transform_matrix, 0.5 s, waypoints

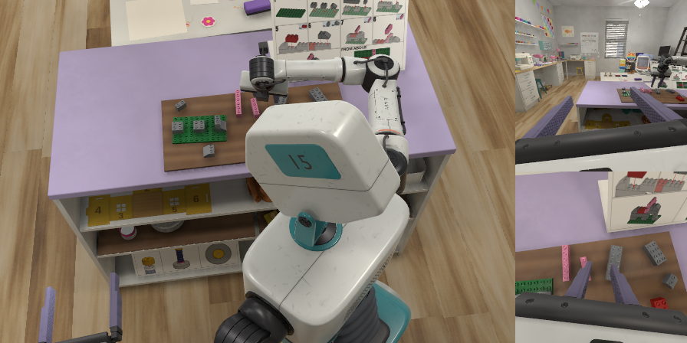R 513 -401 876, 21 -36 -91, -87 -50 -1, 42. L 395 355 1065, 74 -67 -9, -65 -74 16, 128. Base. Camera -165 439 2182, 35 -40 -85, -77 -64 -1
right matrix: 0.449 -0.868 0.214 0.513 -0.790 -0.497 -0.359 -0.401 0.418 -0.008 -0.908 0.876; gripper: 0.042
left matrix: 0.178 -0.652 0.737 0.395 0.057 -0.741 -0.669 0.355 0.982 0.161 -0.095 1.065; gripper: 0.128
base: 0.000 0.000 0.000

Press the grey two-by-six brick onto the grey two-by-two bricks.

right matrix: 0.402 -0.896 0.189 0.494 -0.811 -0.444 -0.381 -0.439 0.425 0.000 -0.905 0.861
left matrix: 0.179 -0.651 0.737 0.395 0.057 -0.741 -0.669 0.355 0.982 0.162 -0.095 1.065
